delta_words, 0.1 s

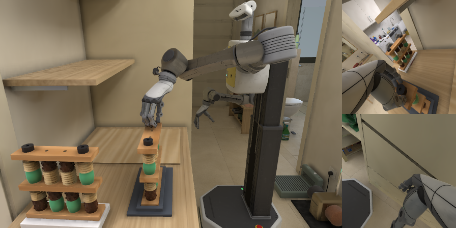R 249 608 1602, 38 93 0, -93 38 0, 104, tips 9 -10 133, 25 112 135, 7 113 135, -11 113 131. L -67 284 786, -1 100 1, 58 0 81, 33, tips 15 -26 134, 25 -75 136, 6 -75 135, -11 -76 131. Base. Camera 1400, 0 31 95, 100 1 0

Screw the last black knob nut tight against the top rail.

R right 0i500500500m500500500r500500500 L away 1 ccw 24 tipright 1 open 1t500500500m500500500r500501500 B500500500
